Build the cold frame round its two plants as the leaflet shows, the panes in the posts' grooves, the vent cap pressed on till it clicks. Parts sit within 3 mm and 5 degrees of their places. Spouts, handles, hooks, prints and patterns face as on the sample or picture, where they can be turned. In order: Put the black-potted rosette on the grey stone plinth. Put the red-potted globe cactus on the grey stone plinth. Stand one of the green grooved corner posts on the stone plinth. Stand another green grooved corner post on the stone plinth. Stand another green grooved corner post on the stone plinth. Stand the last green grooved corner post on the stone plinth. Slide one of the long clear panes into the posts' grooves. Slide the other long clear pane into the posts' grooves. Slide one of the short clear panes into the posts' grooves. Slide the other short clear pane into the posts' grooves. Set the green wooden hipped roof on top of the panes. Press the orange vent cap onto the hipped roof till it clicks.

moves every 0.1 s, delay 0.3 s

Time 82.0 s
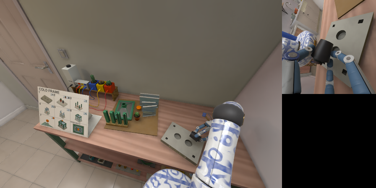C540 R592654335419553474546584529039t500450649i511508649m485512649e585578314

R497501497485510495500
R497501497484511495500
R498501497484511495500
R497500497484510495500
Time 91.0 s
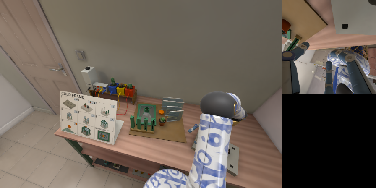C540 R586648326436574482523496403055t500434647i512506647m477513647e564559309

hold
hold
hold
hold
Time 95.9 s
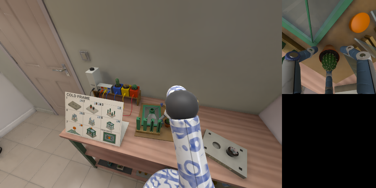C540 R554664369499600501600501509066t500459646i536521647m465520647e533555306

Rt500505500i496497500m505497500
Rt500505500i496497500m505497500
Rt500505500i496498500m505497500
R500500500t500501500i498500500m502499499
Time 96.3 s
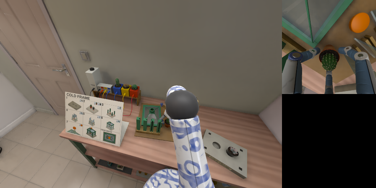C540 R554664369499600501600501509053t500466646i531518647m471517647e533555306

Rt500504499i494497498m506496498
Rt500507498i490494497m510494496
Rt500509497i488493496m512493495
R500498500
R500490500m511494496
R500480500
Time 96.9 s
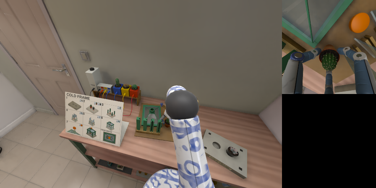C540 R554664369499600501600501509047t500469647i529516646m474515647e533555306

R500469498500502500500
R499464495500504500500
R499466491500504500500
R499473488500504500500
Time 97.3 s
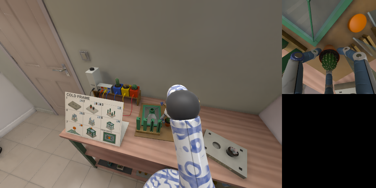C540 R554659369499600501600501509046t500469646i529516646m474515646e533552303

R499483485500503499500
R501492483499503500500
R508499482499503500500
R518502481500503500500
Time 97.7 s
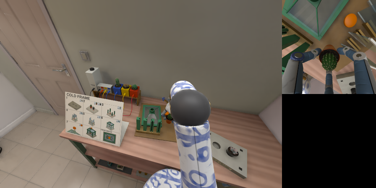C540 R554646365499600502600501503046t500469646i529516646m474515646e533545294

R529504480500504500500
R537505478500506500500
R544506477499507500500
R548506477499507500500
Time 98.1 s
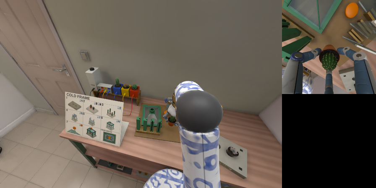C540 R559646357500600502600500499046t500469646i529516646m474515646e536542290

R549507478500506499500
R550507478500506499500
R550507479500507500500
R551507479500507500500
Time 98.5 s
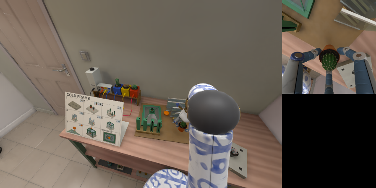C540 R577648348499600501599501489046t500469646i529516646m474515646e543542289

R551507480500507499500
R550507480500507499500
R548507482500507500500
R545506483500506500500e520512512
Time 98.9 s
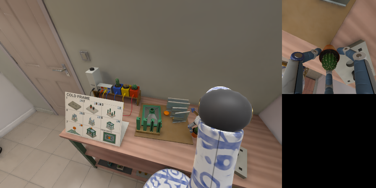C540 R598651339500600502598501480046t500469646i529516646m474515646e552543292

R539505485500505499500e517511511
R531504488500503499500e516508507
R523503492500502499500
R515502494
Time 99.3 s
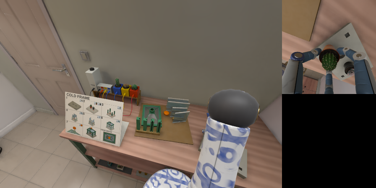C540 R616654332499600502596501472046t500469646i529516646m474515646e559546296

R507500497
R502500499
hold
hold
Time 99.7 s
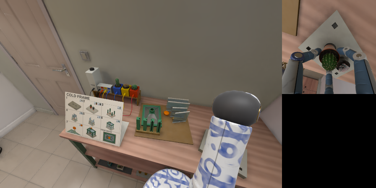C540 R626655328500600502595500468046t500469646i529516646m474515646e565549298

R500506499
R500513499
R500517499
R500516499
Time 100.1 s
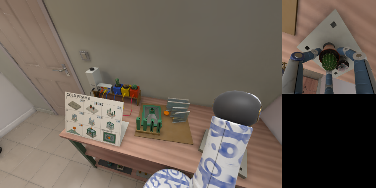C540 R627656328501600502595500468046t500469646i529516646m474515646e565549298

R499512500500500501500
R500508500
hold
R500501500
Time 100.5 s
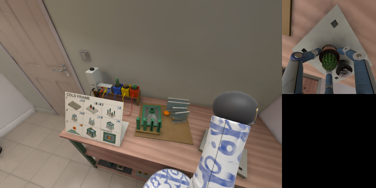C540 R627663328500600501595500468046t500469646i529516646m474515646e567552301

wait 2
R500500500t500506498i491495497m507495498
Rt500502499i497498499m503498499
Rt500499500i501500500m499500500
Rt500499500i501501500m499501500
Rt500498500i502501500m499501500
Rt500498500i502501500m498501500
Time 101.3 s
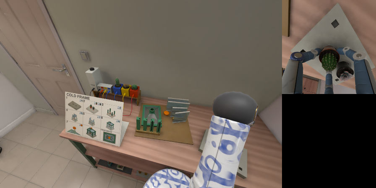C540 R627664328500600501595501468050t500467646i530517646m472516647e568552301

Rt500494500i505503500m494503500
R500499500t500492500i506504500m492505500
Rm493504500
hold
R500498500t500503500i497499500m503498500
R500487500t500510500i491495500m509495500
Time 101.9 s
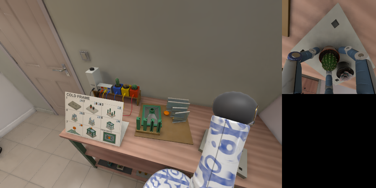C540 R627664328500600501595501468060t500462646i534519647m468518647e568552301

R500474500t500512500i490494500m510494500
R500468500t500505500i496498500m503498500
R498468501t500508498i490494497m511494497
R492472503t500502500i498499500m502499500
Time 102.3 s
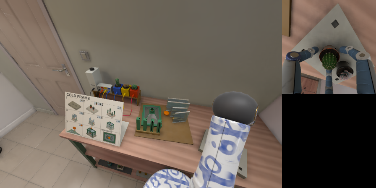C540 R627660328500600501595501468055t500465646i532518647m469518647e566550299

R484475504t500504499i495497498m505497498
R475478506499499500500t500514495i483491493m517490492
R468481508t500501500i498499500m503498500
R459483510500498500500t500509497i488493496m512493495
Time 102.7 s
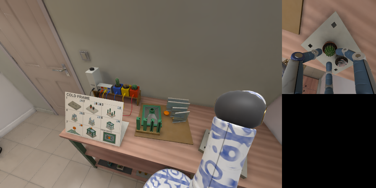C540 R625649328500600502595501468039t500472645i524514645m477513645e563546295

R453484511500498500500t500492504i509505505m490506505
R448486512500498500500
R446489513499498501500
R444491514499498501500
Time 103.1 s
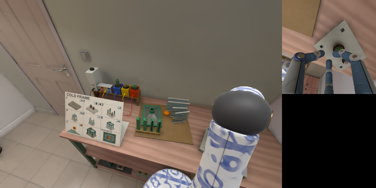C540 R610640332500600502596500470020t500479644i515509643m486508642e552539285

R444492514500498501500t500499500
R444493513
R444493513500498500500
R444493514
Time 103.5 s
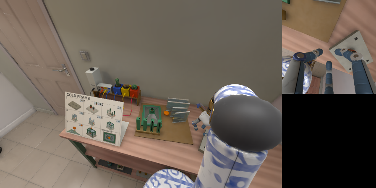C540 R587635338500600501596500473039t500472647i524514647m477514647e546536276

R444494514500498501500
R445494513500498501500
R444494513500498501500
R444494513500498501500
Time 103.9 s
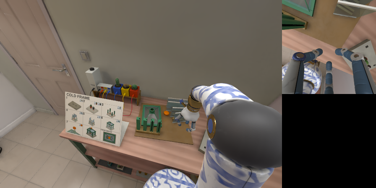C540 R566633343501600501597500475039t500472647i524514647m476514647e542535273

R443495513500498501500
R444495514
R444496514500498501500e477507510
R446498513
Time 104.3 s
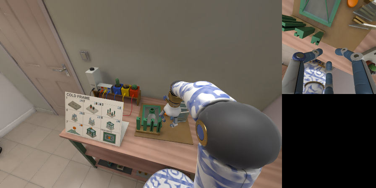C540 R540630349500600500598500478039t500472647i524514647m476514647e535536275

R448499512500498501500
R456501511
R464503508
R476505505
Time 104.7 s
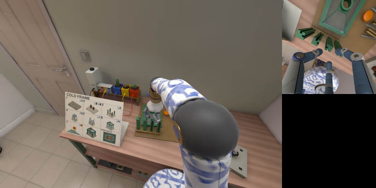C540 R520629354500600500598500480039t500472647i524514647m476514647e528539278

R485506503
R493504502
hold
hold
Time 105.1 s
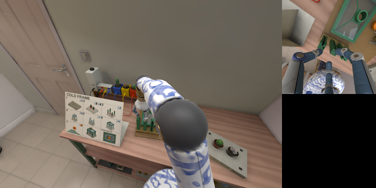C540 R504630357499600500598501481039t500472647i524514647m476514647e521543283

hold
hold
Rt500487500i491495500m509495500
Rt500483500i490494500
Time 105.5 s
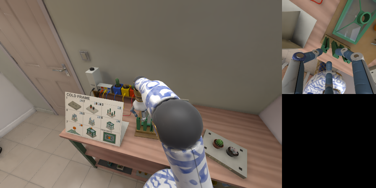C540 R502631358499600500598501481039t500472647i524514647m476514647e520543283

Rm510494500
hold
hold
hold
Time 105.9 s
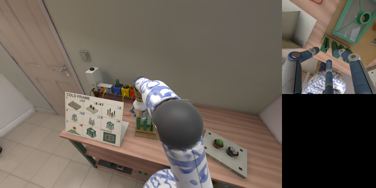C540 R502631358499600500598501481038t500459647i517510647m483510647e521543283

hold
Ri499500500
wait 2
R501511500
R501523500
R500534500
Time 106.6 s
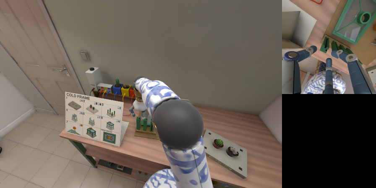C540 R502631358499600500598501481034t500455647i513508647m487508647e521543283

R500539499
R500541499501500500500
R500539500
R498533500
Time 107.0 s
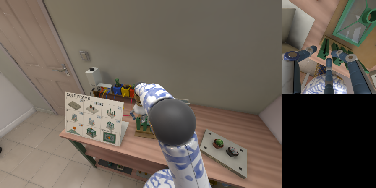C540 R502644358499600500598501481034t500455647i513508647m487508647e518546287

R497526500
R498518501
R499511501
hold
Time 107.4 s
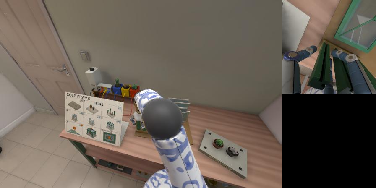C540 R502658358499600501598501481034t500455647i513508647m487508647e514550292

R500501500
hold
hold
Rt500510500i497498500m504498500
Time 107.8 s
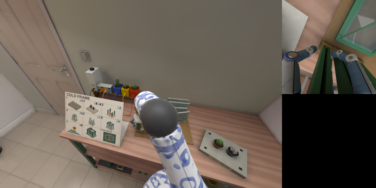C540 R501661358499600501598501481034t500455647i513508647m487508647e514551293

Rt500504502
Rt500504502i497498500
Rt500504502i496497500m504498500
Rt500507501
Rt500508500
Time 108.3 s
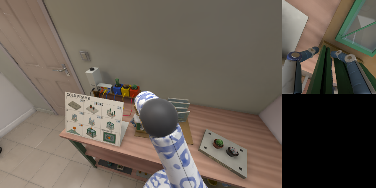C540 R501661358499600501598501481027t500461648i511507647m490506647e514551293

Rt500509499i498499499
Rt500509499
Rt500509500i497498499m501499499
Rt500508499i497497498m501498498
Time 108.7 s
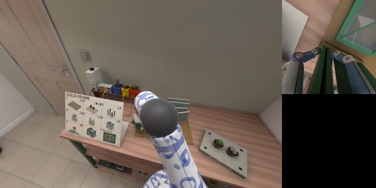C540 R501661358499600501598501481017t500468649i508505647m493505647e514551293

Ri496496498m501497498
Ri495495497m502495498
R501499500i495494497m502494498
R501490500i495494496
R500478500
R500464500500499500500
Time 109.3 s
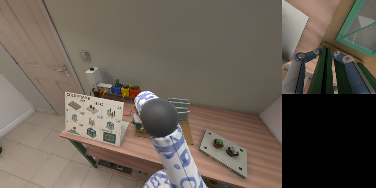C540 R501661358499600501598501481016t500470650i507505647m492505647e514551293

R501453500500498500500
R503446499499495499500
R504444498499492499500
R507444498499491500500
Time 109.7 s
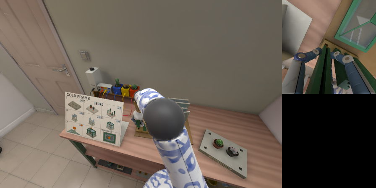C540 R501650358499600501598501482015t500469650i506504646m492504647e516548290

R511446496500491500500
R514454495500491500500
R516463493499492500500
R520472492499494500500
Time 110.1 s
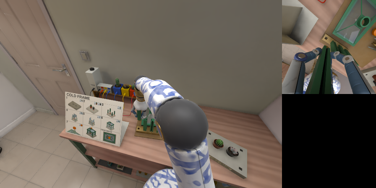C540 R505624357499600501600501495015t500469650i506504646m492504647e524541280

R524481490499495500500
R528491489499494500500
R531500488499494499500
R538507485500493499500
